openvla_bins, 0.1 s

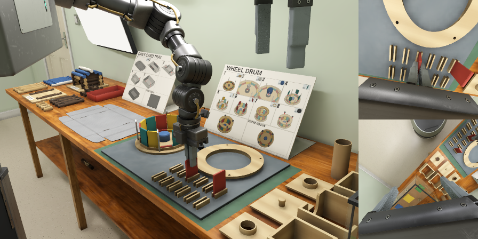R 139 -97 459, 6 93 35, -10 -35 93, 110. L 38 131 1004, 6 93 35, 63 24 -74, 5. Base. Camera 552, -6 -93 -35

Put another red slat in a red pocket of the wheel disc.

128 128 128 128 128 128 255 128 122 126 128 128 128 0 128 128 128
